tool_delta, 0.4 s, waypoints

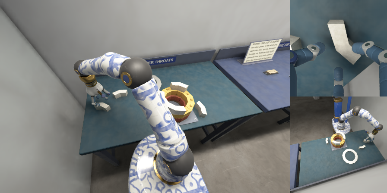R -288 569 425, 1 100 1, -95 1 -32, 51, tips 0 -33 147, 29 17 146, -29 17 147. Base. Camera 654, 0 78 62, 100 0 0

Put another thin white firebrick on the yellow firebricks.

R497505508499500499500i500499500m500500500 B500500500
